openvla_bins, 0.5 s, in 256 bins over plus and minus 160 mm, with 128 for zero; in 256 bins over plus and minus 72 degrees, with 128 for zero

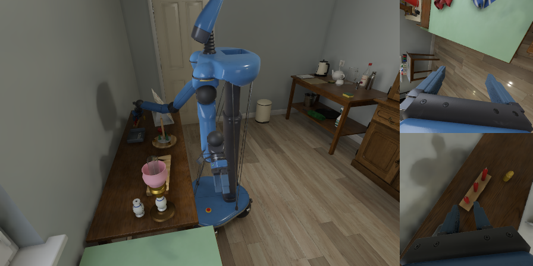R -613 -137 1894, -40 53 75, 65 -41 64, 34. L 94 243 842, 11 97 -21, -20 23 95, 94. Base. Camera 1668, -5 -86 -50

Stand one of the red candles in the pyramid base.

115 147 155 128 128 129 77 128 128 128 128 128 128 255 128 128 128
